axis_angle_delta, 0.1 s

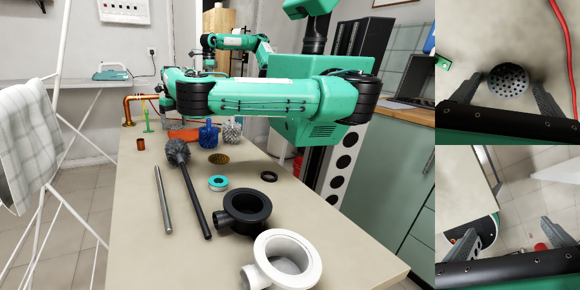R 355 -456 972, 0 0 -100, 0 -100 0, 110. L 540 -171 832, 0 0 -100, -83 -56 0, 90. Camera 511 723 1139, -17 -89 -41, -99 17 3

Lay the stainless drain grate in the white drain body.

right position: 0.0 0.0 0.0; rotation: 0.06 0.03 -1.00 0.1
left position: 0.0 0.0 0.0; rotation: 0.26 -0.97 0.00 0.2; gripper: 9.0
